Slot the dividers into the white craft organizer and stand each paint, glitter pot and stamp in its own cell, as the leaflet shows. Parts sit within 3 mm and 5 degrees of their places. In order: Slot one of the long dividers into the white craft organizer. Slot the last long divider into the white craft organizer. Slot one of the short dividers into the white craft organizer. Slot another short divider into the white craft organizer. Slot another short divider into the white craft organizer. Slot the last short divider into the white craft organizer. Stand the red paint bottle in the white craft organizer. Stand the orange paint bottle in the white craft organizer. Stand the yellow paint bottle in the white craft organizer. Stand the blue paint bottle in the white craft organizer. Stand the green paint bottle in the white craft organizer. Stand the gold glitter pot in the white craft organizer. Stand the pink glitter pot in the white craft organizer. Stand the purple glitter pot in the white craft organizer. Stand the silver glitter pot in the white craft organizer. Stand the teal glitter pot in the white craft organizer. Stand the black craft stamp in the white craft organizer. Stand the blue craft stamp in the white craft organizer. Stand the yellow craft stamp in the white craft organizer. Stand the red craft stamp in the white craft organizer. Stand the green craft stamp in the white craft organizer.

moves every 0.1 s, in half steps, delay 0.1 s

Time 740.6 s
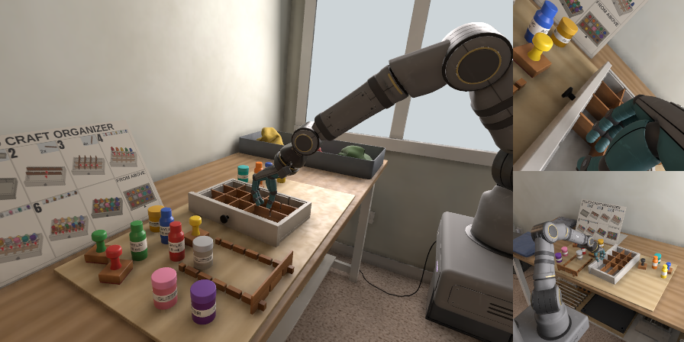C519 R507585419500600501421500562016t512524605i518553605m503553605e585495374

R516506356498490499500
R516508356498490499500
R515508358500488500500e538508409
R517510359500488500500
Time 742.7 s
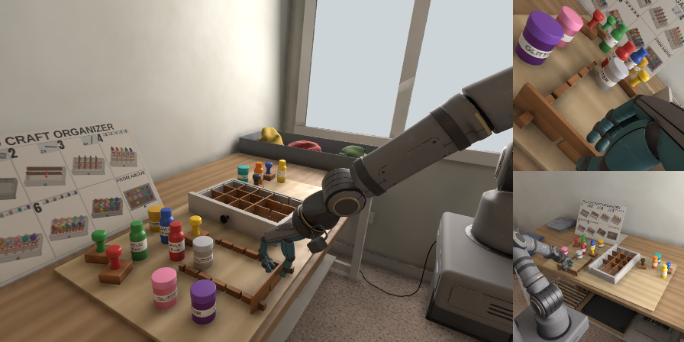C519 R512597370500600500414500552016t512524605i518553605m503553605e594501342

hold
hold
Rt502512499i500494500m500495501
hold
Ri500493499m500494501
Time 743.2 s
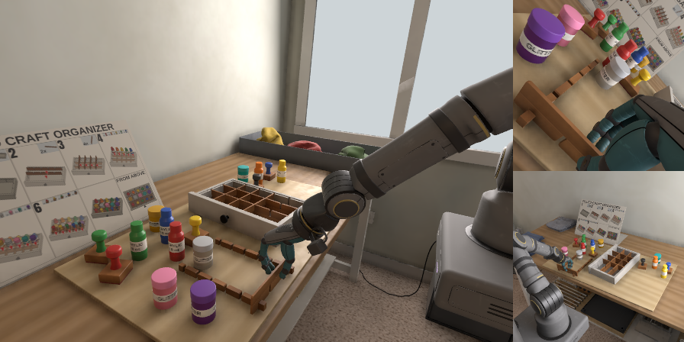C519 R512598370500600500414500552013t513527605i518552605m503552605e594501342

Rt500504499i500492498m500496500
Rt500505498i500491497m500497499
Rt500506497i499489496m501496498
R501500503t500508496i499490495m501495497
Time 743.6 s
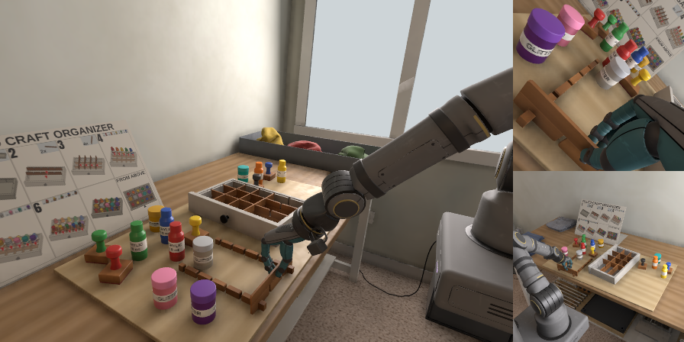C519 R512598370500600500414500552001t514533605i518546605m503547606e594501342

Rt500511495i499490495m501495497
Rt500516494i499490495
Ri499490495m499497499
hold
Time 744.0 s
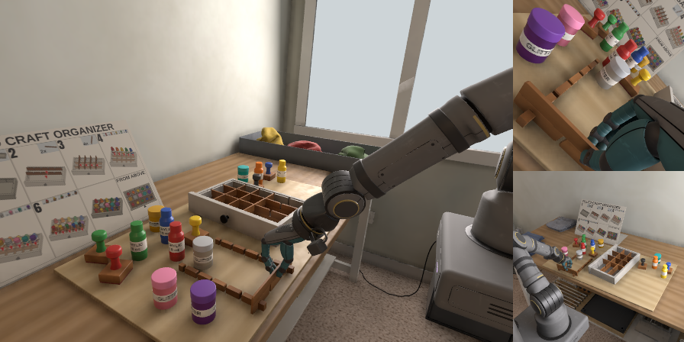C519 R512598370500600500414500552000t513532604i518543604m504544604e594501342

hold
hold
R501468503
R501438507
